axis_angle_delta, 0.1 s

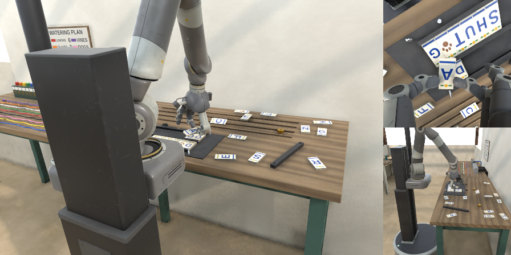R 442 24 919, 10 15 -98, 53 83 19, 27, tips 0 -28 158, 30 94 176, 0 23 160, -30 95 176. Base. Camera -522 -505 1382, 80 46 -38, 47 -88 -6

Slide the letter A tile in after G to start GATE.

position: -2.1 -1.9 -0.5; rotation: 0.03 0.00 1.00 16.0; gripper: 1.2; thumb: 0.0 0.4 -0.2; index: 0.0 0.1 0.0; middle: 0.0 -0.7 -0.3; ring: 0.0 0.0 0.0
base: 0.0 0.0 0.0
